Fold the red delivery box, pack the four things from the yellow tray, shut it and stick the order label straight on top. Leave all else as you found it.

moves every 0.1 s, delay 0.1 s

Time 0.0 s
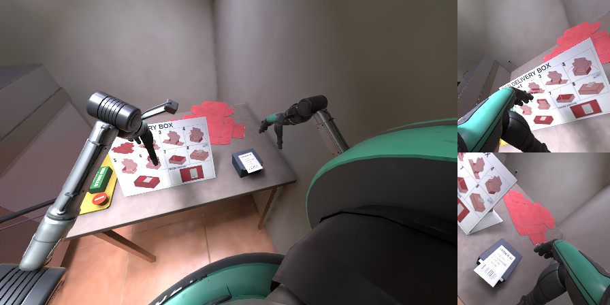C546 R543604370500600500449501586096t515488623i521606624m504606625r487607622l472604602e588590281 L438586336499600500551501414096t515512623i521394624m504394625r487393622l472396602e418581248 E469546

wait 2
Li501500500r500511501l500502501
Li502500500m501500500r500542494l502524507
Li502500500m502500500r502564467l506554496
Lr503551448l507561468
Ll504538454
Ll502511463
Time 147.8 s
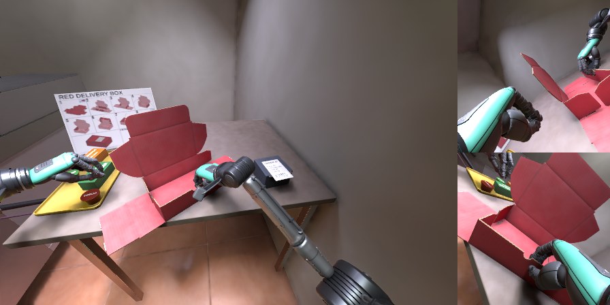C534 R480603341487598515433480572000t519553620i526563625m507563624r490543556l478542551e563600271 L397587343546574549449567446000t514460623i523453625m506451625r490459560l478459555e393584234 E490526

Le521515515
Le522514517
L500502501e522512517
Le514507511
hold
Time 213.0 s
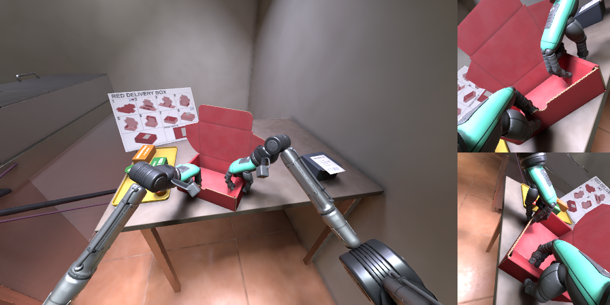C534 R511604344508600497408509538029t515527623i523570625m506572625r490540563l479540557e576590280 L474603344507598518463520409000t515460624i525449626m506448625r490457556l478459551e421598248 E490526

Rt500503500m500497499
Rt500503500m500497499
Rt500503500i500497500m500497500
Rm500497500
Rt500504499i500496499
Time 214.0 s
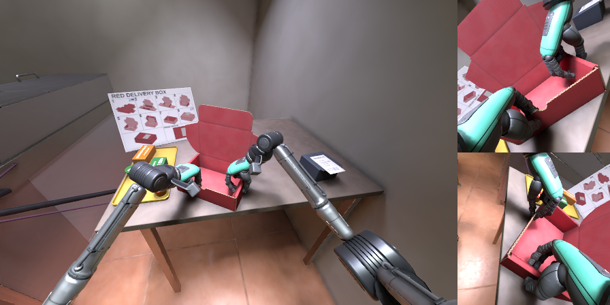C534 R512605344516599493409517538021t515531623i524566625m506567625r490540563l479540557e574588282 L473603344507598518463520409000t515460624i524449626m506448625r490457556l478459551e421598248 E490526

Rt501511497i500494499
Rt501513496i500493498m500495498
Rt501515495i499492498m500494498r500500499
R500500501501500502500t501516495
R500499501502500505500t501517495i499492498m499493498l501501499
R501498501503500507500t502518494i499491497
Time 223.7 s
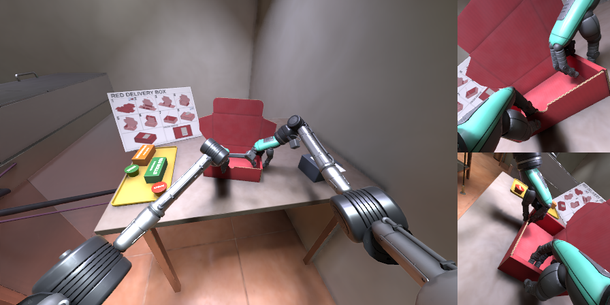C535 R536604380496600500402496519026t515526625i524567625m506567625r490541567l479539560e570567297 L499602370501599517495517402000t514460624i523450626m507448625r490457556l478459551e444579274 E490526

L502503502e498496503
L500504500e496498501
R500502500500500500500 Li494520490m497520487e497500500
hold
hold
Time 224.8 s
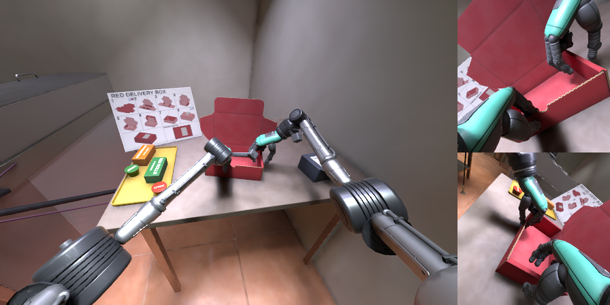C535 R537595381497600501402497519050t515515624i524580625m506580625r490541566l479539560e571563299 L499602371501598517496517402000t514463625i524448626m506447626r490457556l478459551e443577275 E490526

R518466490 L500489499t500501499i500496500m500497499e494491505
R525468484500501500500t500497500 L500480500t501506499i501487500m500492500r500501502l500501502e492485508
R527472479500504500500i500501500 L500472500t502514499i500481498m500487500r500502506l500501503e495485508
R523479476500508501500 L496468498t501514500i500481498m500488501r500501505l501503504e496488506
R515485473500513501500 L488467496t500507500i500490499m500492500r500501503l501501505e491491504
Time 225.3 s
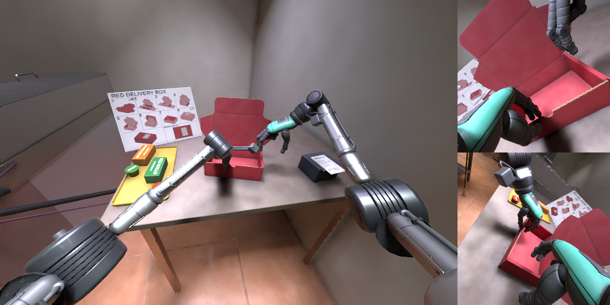C535 R546581375497600501402497521070t515504624i524589625m506589625r490541566l479539560e579564296 L499595371501598517496517402015t515469624i524439626m507439625r490458558l478459553e441572277 E490526

R509488471500517501500 L478467493t500501501i500498501r500500502e482493501
R505490470500518501500 L468470489r500500502
R504490471500518501500 L461474483499503500500i500502500r500500502l500500502
R504490471500519501500 L459483476498506500500t500499500r500500502
R505490471500519501500 L458490470497509501500r500500502
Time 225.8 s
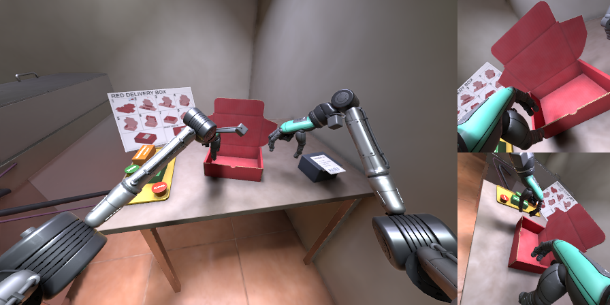C534 R551574360496600504414494551070t515504624i524589625m506589625r490541566l479539560e592576282 L485579365501599517494517402031t515476625i523430626m507431625r490459563l478461558e426571275 E490526

R505490471500518501500 L459495466496511501500r500500502
R505490471500518501500 L459497464496512501500l501500501
R505490471500518501500 L459498463496512501500r500501501
R505491471500519501500 L459498463496512502500e460502471
R505491471500519501500 L460497463496512502500
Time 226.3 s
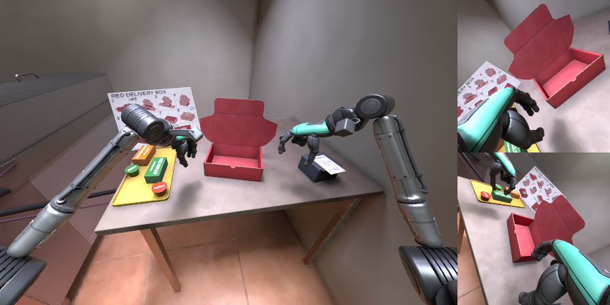C534 R554569345496600507436492576070t515504624i524589625m506589625r490541566l479539560e599582270 L464576347502599511475512404030t515476625i523431625m507431625r490460566l479461560e406575262 E490526

R504492476500515501500e511501485 L460497463496512501500
R502495487499508501500e512495491 L459497464496512501500
Re509493496 L459498464496512501500
R500501500499500500500 L460498464495512501500
L460498464495512501500
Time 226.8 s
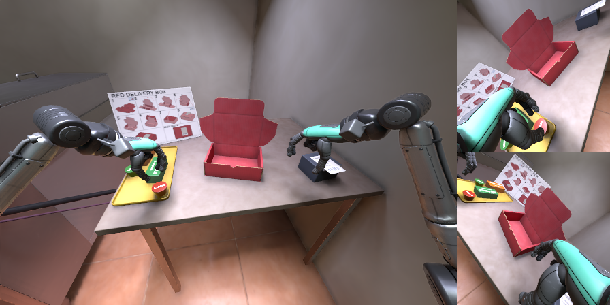C534 R555566337495600508450491586070t515504624i524589625m506589625r490541566l479539560e603581266 L443575329501600505455505411030t515476625i523431625m507431625r490460566l479461560e389573244 E490526

R500500500 L459497464496511501500
L467497470497509501500
L482498483
L495500496498502500500
L500501501
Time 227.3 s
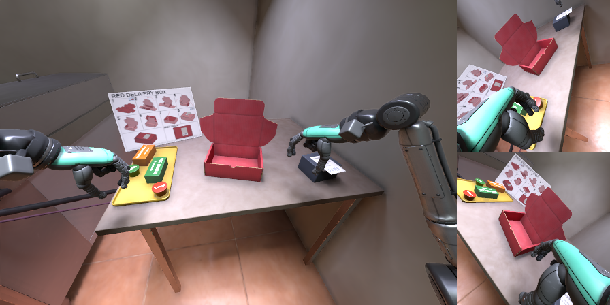C534 R555566337496600507450491586070t515504624i524589625m506589625r490541566l479539560e604581266 L428574315500600501443501418030t515476625i523431625m507431625r490460566l479461560e382569232 E490526

hold
B502500499
B507501493
B514503485
B522504477
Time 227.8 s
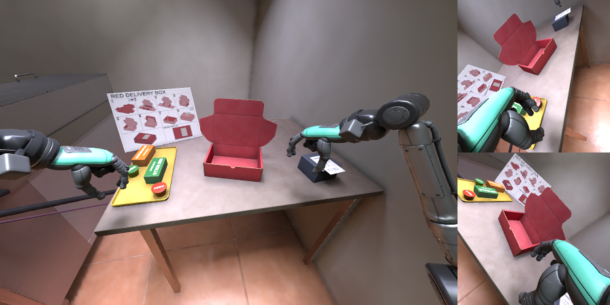C534 R555566337495600508450491586070t515504624i524589625m506589625r490541566l479539560e603581267 L428574315500600500443500418030t515476625i523431625m507431625r490460566l479461560e382569234 E490526

B530505471
B536506466
B538506462
B539506461
B538506461
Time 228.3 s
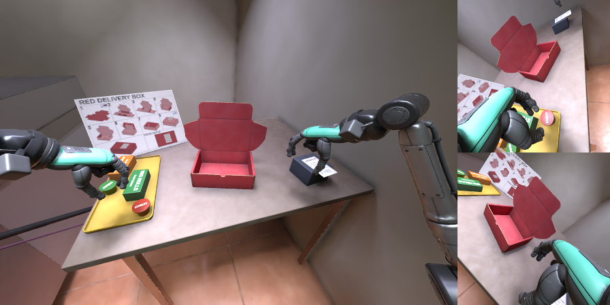C535 R556566337496600507450491586070t515504624i524589625m506589625r490541566l479539560e604581266 L429574315500600500443500418030t515476625i523431625m507431625r490460566l479461560e382569235 E490526

B536506464
B531505468
B526504475
B518503482
B509502491
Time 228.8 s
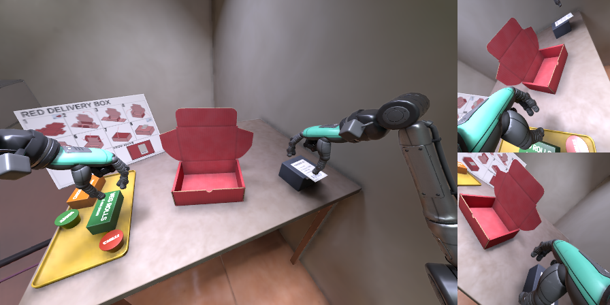C535 R555567337496600507450492586070t515504624i524589625m506589625r490541566l479539560e604581265 L428574315500600499443499418030t515476625i523431625m507431625r490460566l479461560e382569233 E490526

hold
hold
hold
hold
hold
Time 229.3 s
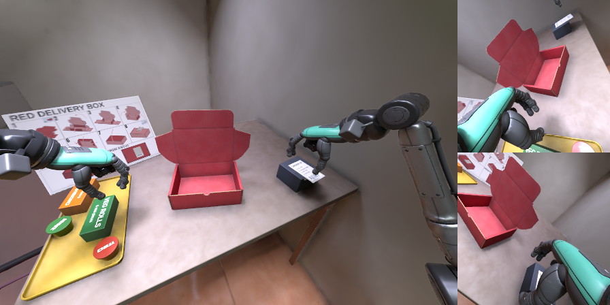C534 R555566337495600508450491586070t515504624i524589625m506589625r490541566l479539560e603581266 L428574315500600500443500418030t515476625i523431625m507431625r490460566l479461560e382569232 E490526

hold
hold
L497500499501500501500
L481506497503500505500t500506500i500494500m500494500
L462512495506500509500t500512500i500488500m500488500
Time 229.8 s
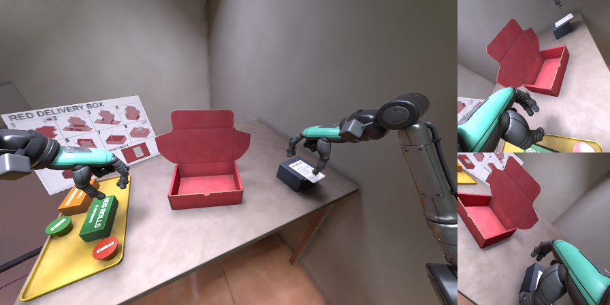C534 R555566337495600507450491586070t515504624i524589625m506589625r490541566l479539560e603581266 L427575315499600501443500418030t515476625i523431625m507431625r490460566l479461560e381568230 E490526

L451515493508500512500t500516500i500484500m500484500
L450515492509501512500t500518500i500483500m500483500
L451515493509501513500i500488500m500488500e495493460
L451516494509500513500e502504466
L451517494509500513500
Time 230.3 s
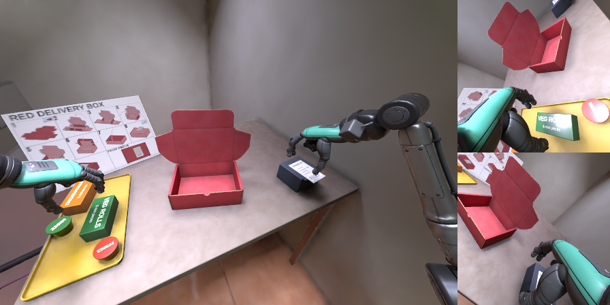C534 R555566337495600507450491586070t515504624i524589625m506589625r490541566l479539560e603581266 L402582312479597515442500418073t515497625i523409625m507409625r490460566l479461560e378565209 E490526

L452518493508500512500
L461525493506500510500
L472531495504500507500
L486523498502500504500
hold
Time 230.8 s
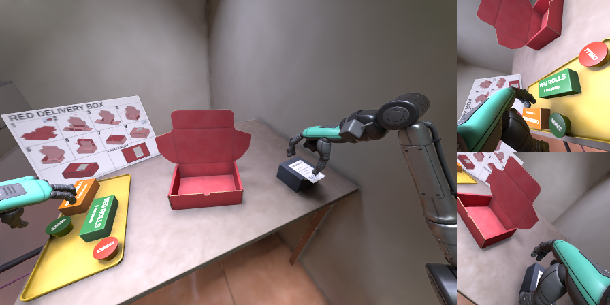C534 R555566337495600507450491586070t515504624i524589625m506589625r490541566l479539560e603581266 L382594310464589526442500419076t515499625i523408625m507408625r490460566l479461560e383574199 E490526

L500500500
hold
L500501500
L500510500
L499519501
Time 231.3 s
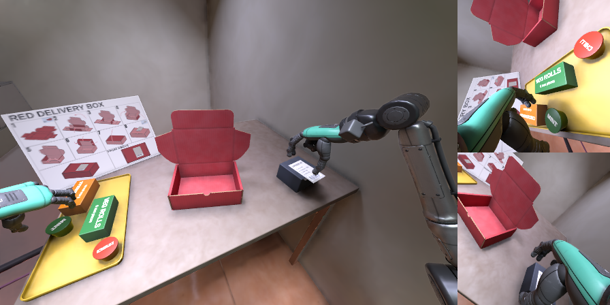C534 R555566337496600507450491586070t515504624i524589625m506589625r490541566l479539560e603581266 L381596310463589526442500419076t515499625i523408625m507408625r490460566l479461560e384575199 E490526

L500521500
L500518500
L500516500
L500516500
L500516500
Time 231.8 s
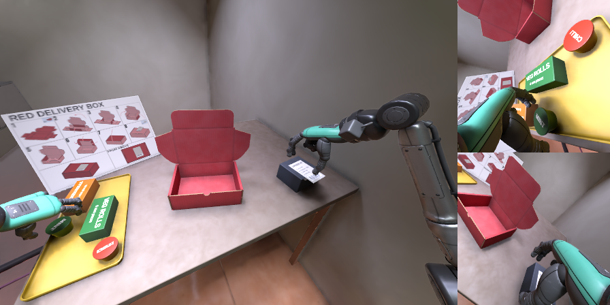C534 R555566337496600507450491586070t515504624i524589625m506589625r490541566l479539560e603581266 L381606310463589526442500419076t515499625i523408625m507408625r490460566l479461560e386578198 E490526

L500515500
L500510500
hold
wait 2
Lt500496500i500505500m500505500
hold
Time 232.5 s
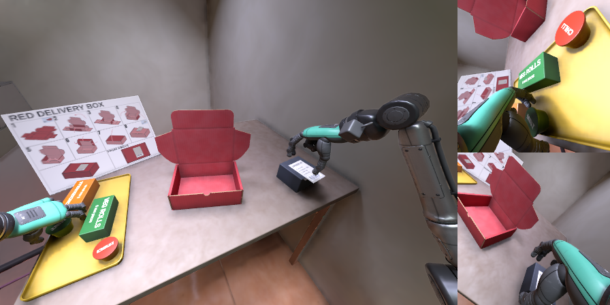C534 R555566337496600507450491586070t515504624i524589625m506589625r490541566l479539560e603581266 L381610310463589526442500419076t515499625i523408625m507408625r490460566l479461560e387579197 E490526

Lt500496500i500505500m500505500
Lt500496500i500505500m500505500
Lt500496500i500505500m500505500
Li500505500m500505500
Lt500496500i500505500m500505500
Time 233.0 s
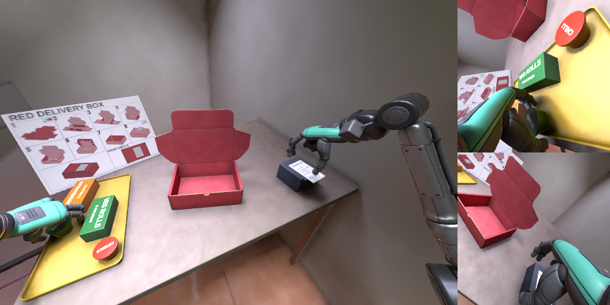C534 R555566337496600507450491586070t515504624i524589625m506589625r490541566l479539560e603581266 L381610310463589526442500419062t515493625i523416625m507416625r490460566l479461560e387579197 E490526

Lt500496500i500505500m500505500
Lt500496500i500505500m500505500
Lt500496500i500505500m500505500
Lt500496500i500505500m500505500
Lt500496500i500505500m500505500
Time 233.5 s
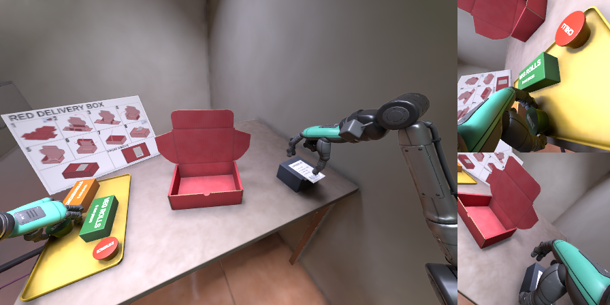C534 R555566337496600507450491586070t515504624i524589625m506589625r490541566l479539560e603581266 L381610310463589526442500419048t515487625i523424625m507424625r490460566l479461560e387579197 E490526

Lt500496500i500505500m499500500
Lt500498500i500501500m500501500
L500500499t501492499i500503499m500504499r500500499l500500499
Lt501487498i500505499m500507498r500500497l500500497
Lt501485498i499507499m500508498
Lt501485498i499509499m500509498r500500497l501500497
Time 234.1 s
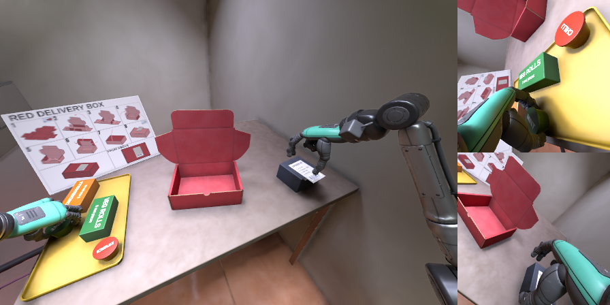C534 R555566337496600507450491586070t515504624i524589625m506589625r490541566l479539560e603581266 L381610310463589526442500419042t515484624i524427625m506426625r490460563l479461557e387579197 E490526

Lr500500497l501499497
hold
Lt501485498r500500497l500500498
Lr500499497l500500498
hold
Lr500499498l500499498
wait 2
L500487500r500499499l500499499
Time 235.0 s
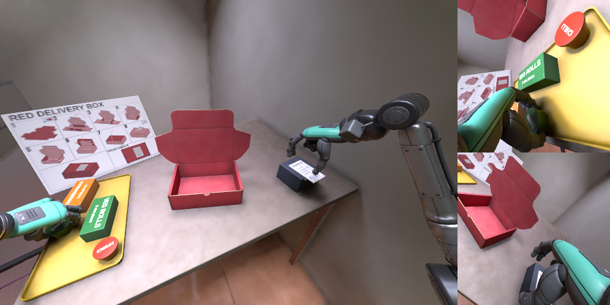C534 R555566337496600507450491586070t515504624i524589625m506589625r490541566l479539560e603581266 L381610310463589526442500419041t515484624i524428626m507427625r490459557l478459552e387579197 E490526

L500474500
L500460500
L501455501i499507498r499499499
L508455503500502500500
L517461507500504500500
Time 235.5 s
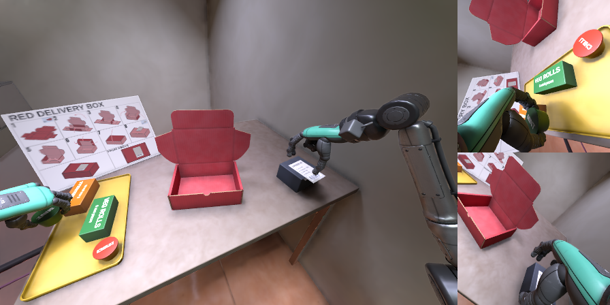C534 R555566337496600507450491586070t515504624i524589625m506589625r490541566l479539560e603581266 L382592311463589527441500419041t515484624i524429625m507427625r490458556l478458551e382573200 E490526

L531474514500507500500
L542487520500510500500
L549495522500512499500e491485528
L551498523500512499500e498498534
L552499524500512499500e506512540
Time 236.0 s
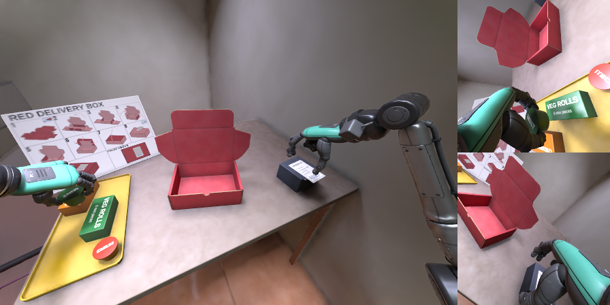C535 R555566337496600507450491586070t515504624i524589625m506589625r490541566l479539560e603581266 L403584320468589532429499430041t515484624i524428625m507427625r490458556l478458551e377565213 E490526

L553498525501513499500e513520544
L554498525501513499500
L553498524501513500500
L553498524501513500500
L552498524500513499500
